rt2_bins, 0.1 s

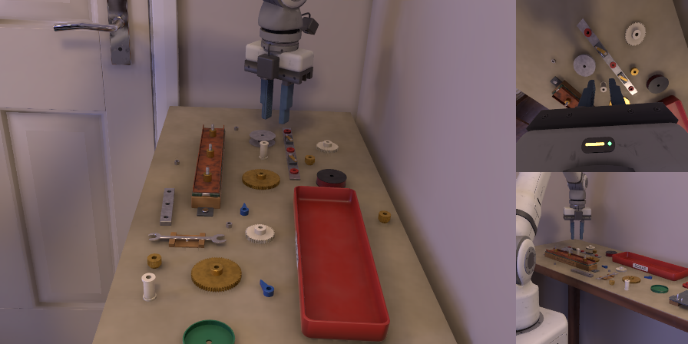R 663 194 75, 0 0 -100, 66 -75 0, 26. Base. Camera 367 -687 444, 26 85 -47, 96 -27 5

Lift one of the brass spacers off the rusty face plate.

0 111 133 128 128 127 94 196 128 128 128
